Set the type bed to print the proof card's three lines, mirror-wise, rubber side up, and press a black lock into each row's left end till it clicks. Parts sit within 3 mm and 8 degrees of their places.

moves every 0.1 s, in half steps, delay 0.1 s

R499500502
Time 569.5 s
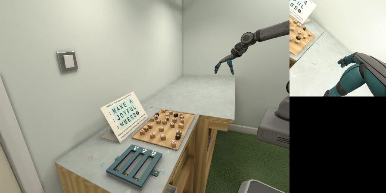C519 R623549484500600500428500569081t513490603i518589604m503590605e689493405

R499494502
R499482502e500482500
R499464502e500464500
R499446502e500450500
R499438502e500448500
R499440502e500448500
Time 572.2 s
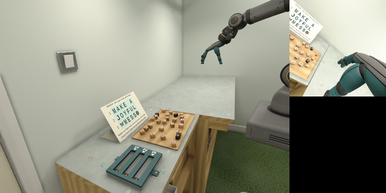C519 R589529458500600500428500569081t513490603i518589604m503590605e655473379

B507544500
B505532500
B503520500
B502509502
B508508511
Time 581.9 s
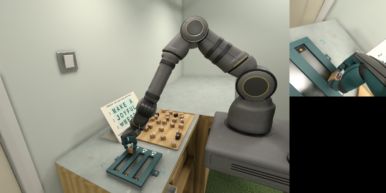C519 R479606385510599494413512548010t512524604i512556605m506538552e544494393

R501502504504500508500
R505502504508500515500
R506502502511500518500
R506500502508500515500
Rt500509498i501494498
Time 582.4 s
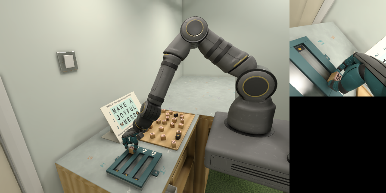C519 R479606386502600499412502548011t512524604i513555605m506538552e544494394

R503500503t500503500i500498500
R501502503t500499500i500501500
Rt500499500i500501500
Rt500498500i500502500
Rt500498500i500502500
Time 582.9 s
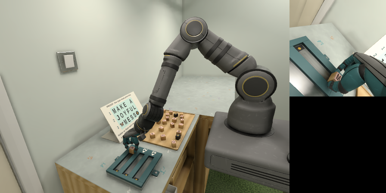C519 R479607386499600499412500548014t512521605i512557605m506538552e544495394

Rt500497500i500503500
Rt500496500m500500502
Rt501497500i500502500m500499505
Rm500498506
R501498503i500501500m500499506
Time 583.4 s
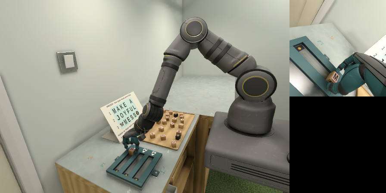C519 R479607386499600499412500548018t512518604i512560605m506537557e544495394

R501486503m500500505
R501474503i500501500
R504462508502500501500m500500502
R507458519
R516460543505504497500m500500501
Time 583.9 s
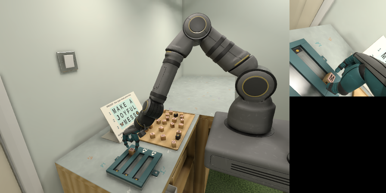C519 R480601387499600500412499548019t513517604i512562605m506536562e547491393

R525468568508506494500
R536480599511510493500
R543490623513512492500e529486520
R551498638516512490500e527494527
R553502644516514488500e520500529
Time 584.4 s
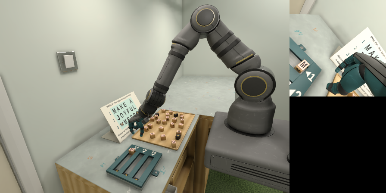C519 R486597405504600507415500553019t513517604i512562605m506536562e553486393

R551508639516512488500e514506529
R547512630514512490500e508510530
R539516609511510491500e501516530
R533518590511508493500e497518529
R523520562508506494500e495518524
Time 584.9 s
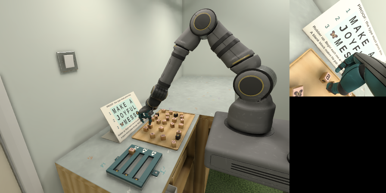C519 R497599433512598516420500560019t513517604i512562605m506536562e556488400

R515520538
R507514519
hold
hold
hold
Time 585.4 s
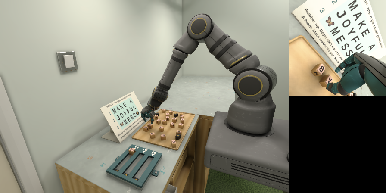C519 R499603440515597519421500562019t513517604i512562605m506536562e555491403

R501516503500502500500
R504534508t500503500i500498500
R506542508t500505500i500496500
R504536508t500505500
R503522505t500505500i500496500
R501512503t500504500i500496500
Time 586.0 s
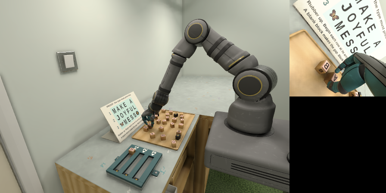C519 R500609441515597519422500563014t513521604i512559605m506536562e554495407

Rt500504500i500496500
R500500500t500502499i500498499
R500492500t500506498i501494498m500500499
R500482500t501510497i502490497m500500497
R500464500
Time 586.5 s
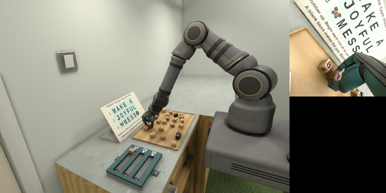C519 R500610442515597519422500563011t513524604i512557605m506536562e553496408

R499450497500494500500m500500497
R495446488501482498500m500500497
R493450477499466497500
R489462463499444497500m500500497
R485472453499428497500
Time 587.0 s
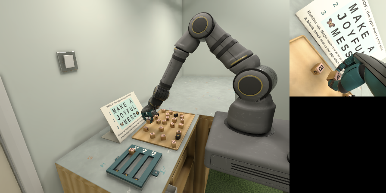C519 R500600440514597520417500555010t513524604i513556605m506536557e557489403

R482484444499412497500
R479494439499404496500m500500498
R478498437499398496500
R476498436499398496500
R475498438499398497500i501491498m500501499
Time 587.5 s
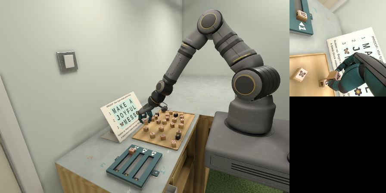C519 R495597428502597525400504495010t513524604i513556605m506536554e567488410

R475498438501398498500e522550557
R477500438501396498500e504552547
R475500438501396498500e485552535
R475500438501398498500
R475500438501398498500
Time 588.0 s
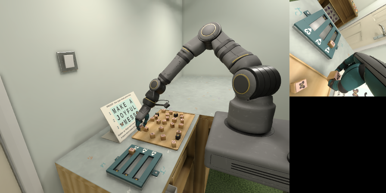C519 R490597414486597521433506426010t513524604i513556605m506537553e571498421

R475500438503398499500
R475500438503398499500
R477500438504398499500
R477500438504398499500
R475500438504398501500
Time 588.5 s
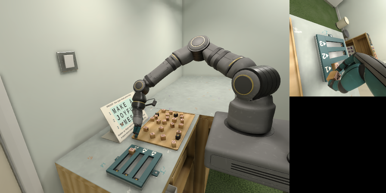C519 R484597400475597508503509400010t513524604i513556605m506537553e559510423

R475500440504400501500
R476498442502406501500
R478498449502414501500
R481502459502430501500
R487506469502446501500
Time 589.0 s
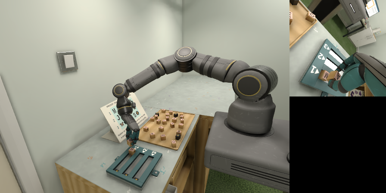C519 R478597387475596491569511428010t513524604i513556605m506537553e542519414

R492512479502466501500
R495518488502480501500
R498528493
R500532500499496502500t502510498m500501499
R500524500
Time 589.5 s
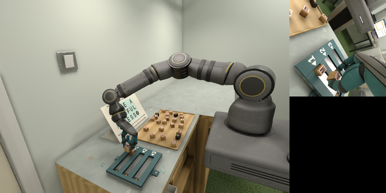C519 R476601381478596485586512450010t513524604i513556605m506537553e535525407

hold
hold
R502500501
hold
R501500503
R503506503501500503500
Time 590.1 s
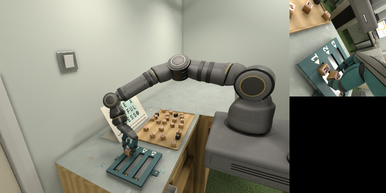C519 R476603381477596485586512450010t514525604i513556605m506538552e535526407

R503512505503498505500
R505514506
R503512505
R503508503502500501500
R504504501
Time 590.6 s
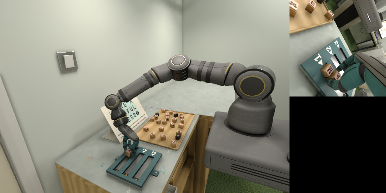C519 R477606382475596486586515451010t514525604i513556605m506538552e536526408

R504500499499500497500
R501500503496500492500
R498502506492500485500
R496502507489500482500
R498502508490500484500
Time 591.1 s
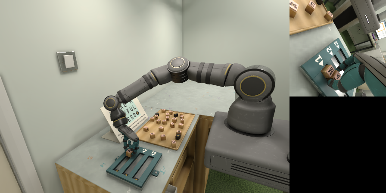C519 R477606383481597484587509451010t514525604i513557605m506538552e535528407

R500502506
R504500508
R504500508t501506498i501492498
Rt500502499i500497499
Rt500499500i500501500
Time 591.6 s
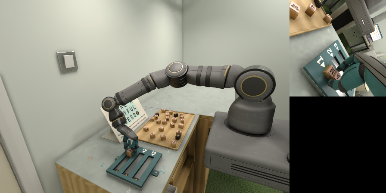C519 R478607384486597480587503451011t513525604i513557605m506538552e533532405

R501500503t500499500i500501500
Rt500498500i500502500
Rt500498500i500502500
Rt500496500i500504500
hold
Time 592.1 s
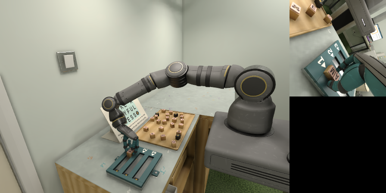C519 R478607384486597480587503451015t513522604i513560605m506538552e533532405

hold
R500500500
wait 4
R502488501i501501500
R502474501
R506460506500502500500t500498500i500499500m500499502
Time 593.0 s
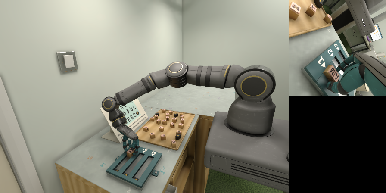C519 R478607384486597480587503451019t513519604i513563605m506538552e533532405

R514456515500506500500m500499506
R532460533500512500500m500498506
R551468552500518500500m500499506
R574478573498526499500m500500505
R590488589498534499500
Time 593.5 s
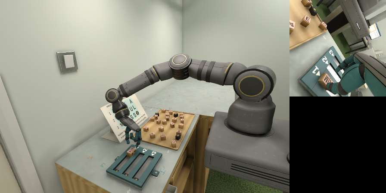C519 R482598388484597482584503446019t513518604i513562605m506536559e539524411

R601496601499538497500
R606498604499540497500
R608500605499540497500
R610500605499540497500e611474541
R609502607499538497500
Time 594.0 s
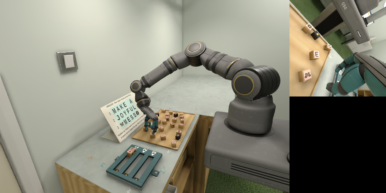C519 R505597412480597486563502423019t513518604i513562605m506537562e566512427

R608504605498538499500
R601508601498536499500
R595512592498536499500
R578516579499530497500
R564520564499524497500
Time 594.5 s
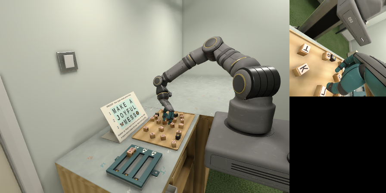C519 R525598432477597490542501409019t513518604i513562605m506537562e582511430

R543520543501516498500
R529520528500510500500
hold
R505506506
hold
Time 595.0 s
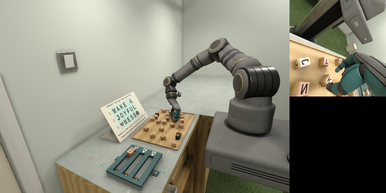C519 R535602441476597493530500405019t513518604i513562605m506537562e589513432

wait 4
R498500499
hold
hold
R494516500500504500500
R490532499t500502500i500498500
R489540496500504500500t500505500i500496500
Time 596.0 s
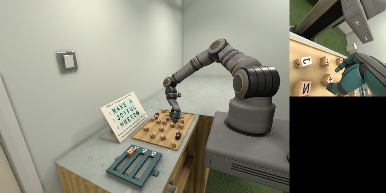C519 R535604441476597493529500404019t513518604i513562605m506537562e588513432

R490536497
R494524498t500504500i500496500
Rt500504500i500496500
Rt500504500i500496500
R500498500t500501500i500499500
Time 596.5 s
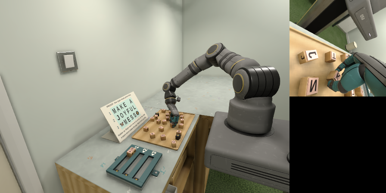C519 R533610441476597493528500404012t513523605i513557605m506537562e586518433

R500492500t500504499i501496499m500500499
R498482499t500508498i501492498m500500497
R497466497t500510497i501490497
R494450494500498500500t501511497i501489497m500500497
R481446481502494501500m500500497
R465450464503488499500
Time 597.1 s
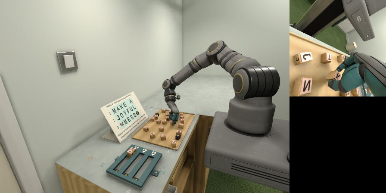C519 R532604440476597493528500404010t513524604i513556605m506537559e587513432

R445462441502480501500m500500497
R428472423504472501500
R413486408504466501500
R404494397505464504500m500500498
R399498393505464504500
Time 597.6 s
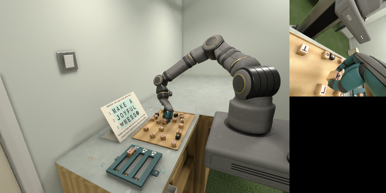C519 R519597426477597492545503411010t513524604i513556605m506537555e575509429

R400498391505462504500
R399498393503462503500m500501498
R400500391503462505500
R399500393505462506500
R401500394505464506500
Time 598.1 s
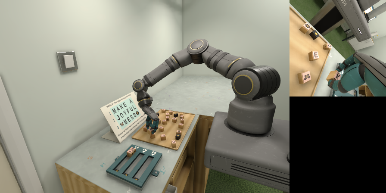C519 R499597405478597489566507425010t513524604i513556605m506538553e559513424

R408498400505466506500
R417500409503468505500
R433502427503474505500
R448506444501480504500
R465512464501488503500
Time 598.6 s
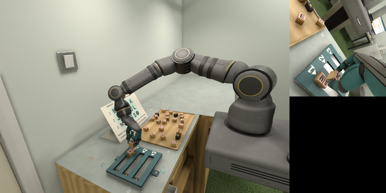C519 R478597382478596486584511446010t513524604i513556605m506538552e537522408

R479518479499492502500
R490528491
R497530497
R500524500
hold
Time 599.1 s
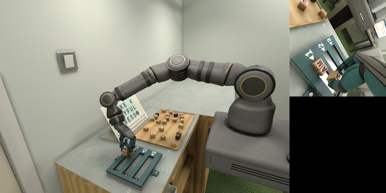C519 R474602378478596485586512450010t513524604i513556605m506538552e534526404

hold
R501500503502500501500
hold
hold
R502498501
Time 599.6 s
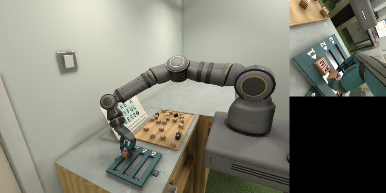C519 R474603378477596485586513450010t513524604i513556605m506538552e533526404

hold
R501502503
R503508505499502502500
R503512505
R503512505501502503500
R503510503
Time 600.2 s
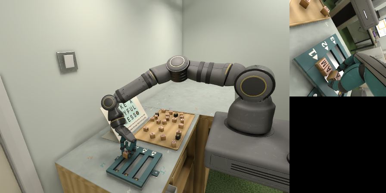C519 R475605379476596486585513450010t513524604i513556605m506538552e534526405

R506506502
R506502502498500499500
R503500503495500496500
R499502504493500489500
R496502505491500482500
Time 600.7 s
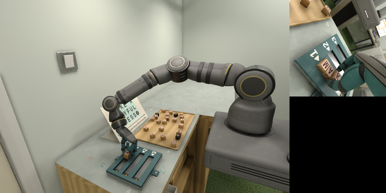C519 R475606379478596484585511449010t513524604i513556605m506538552e534528405

R496502507491500482500
R500502508
Rt501505499i501495499
R501504504t500499500i500499500
Rt500499500i500501500
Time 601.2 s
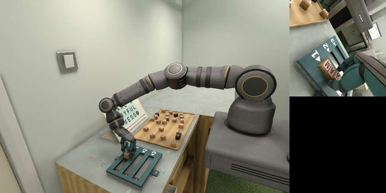C519 R475607380486597480586502449011t513524604i513557605m506538552e531533402

Rt500498500i500501500
Rt500498500i500502500
Rt500497500i500502500
Rt500497500i500503500
Ri500503500
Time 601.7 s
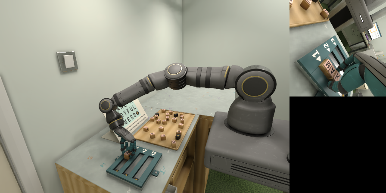C519 R475607380486597480586502449015t512521604i512559605m506538552e531533402

Ri500503500
Ri500503500
hold
hold
R504500501
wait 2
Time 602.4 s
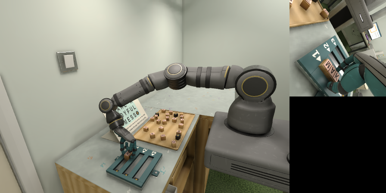C519 R475607380486597480586502449018t512520604i512562605m506538552e531533402

Ri501500500
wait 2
R499486502
R501474503500502500500
R503462505498506499500t501498500i500499500m500499502
R507458511497514501500t500498500m500499505
